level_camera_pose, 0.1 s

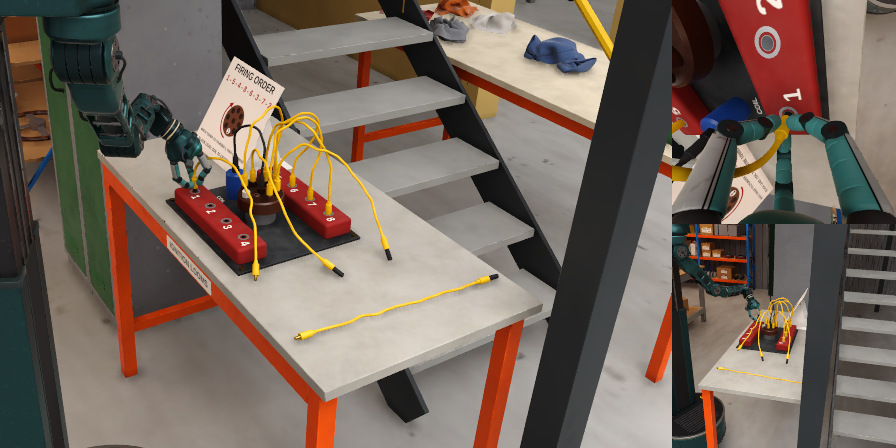R -318 1004 1942, 20 96 21, -97 16 20, 9, tips 0 -13 151, 10 6 151, -12 7 151. Base. Camera 1952, 3 50 87, 100 -6 0
R420751736520596521403516520009t500500500i500500500m500500500 B500500500

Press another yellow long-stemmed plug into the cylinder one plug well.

R420754736520596521403516520019t500524485i470483475m530483476
